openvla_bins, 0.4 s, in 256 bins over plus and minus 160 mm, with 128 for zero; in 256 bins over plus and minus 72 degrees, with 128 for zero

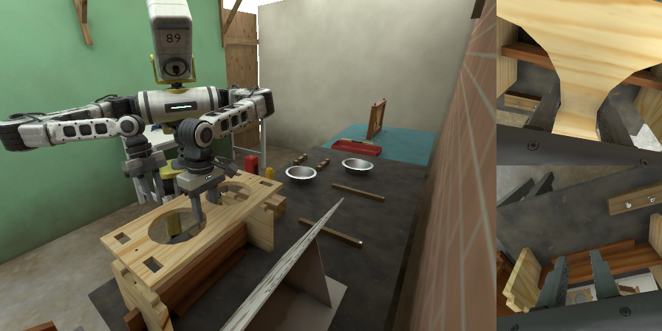R -278 86 699, 23 94 23, 65 -33 68, 27. L -108 118 601, 4 91 41, -62 34 -71, 41. Base. Camera 561, -4 -91 -40

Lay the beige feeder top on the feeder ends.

128 128 128 128 128 128 62 117 136 124 128 127 127 71 128 128 128
